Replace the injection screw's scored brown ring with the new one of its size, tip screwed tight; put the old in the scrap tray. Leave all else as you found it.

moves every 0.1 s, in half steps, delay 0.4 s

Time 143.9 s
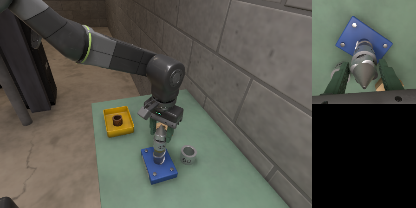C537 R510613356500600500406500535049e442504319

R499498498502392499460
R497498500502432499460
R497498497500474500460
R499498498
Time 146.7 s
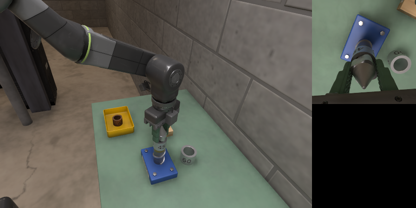C537 R510613356500600500581500558037e442504319

R497500497500608500500
R497500497500570500500
hold
R499500498500504500500
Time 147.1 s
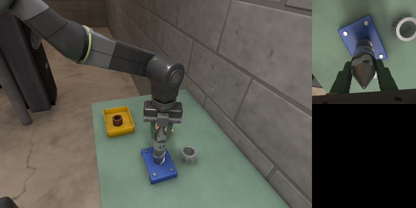C537 R510613356500600500597500476038e442504319

hold
R499500498500500500511
hold
hold
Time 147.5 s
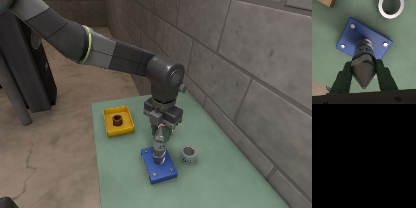C537 R510613356500600500579500439038e442504319

hold
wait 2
R499498498500492500500
R499498498500452500500
R499498498500410500500
